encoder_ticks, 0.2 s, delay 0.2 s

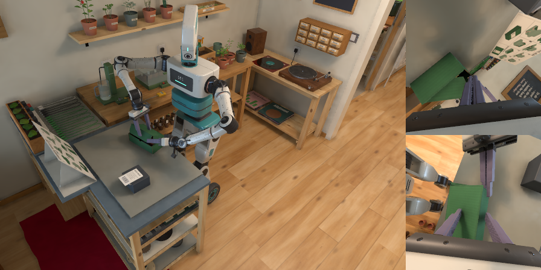R joints 100 28 -106 102 -78 66 -25, 434 -45 134, -2 20 -98, 100 10 0, 72. L joints 83 51 -122 106 40 19 -7, 461 34 115, 29 -90 -32, 84 9 53, 2. Torso joints 385. Base. Camera 1303 1162 1307, -60 -49 -63, -66 75 5
3185,2365,837,3206,1155,2800,1760,72,2987,2632,658,3257,2505,2259,1973,2,385,0,0,2048

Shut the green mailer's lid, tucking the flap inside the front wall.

3185,2365,837,3206,1155,2800,1761,72,2987,2632,657,3257,2506,2261,1975,14,385,0,0,2048
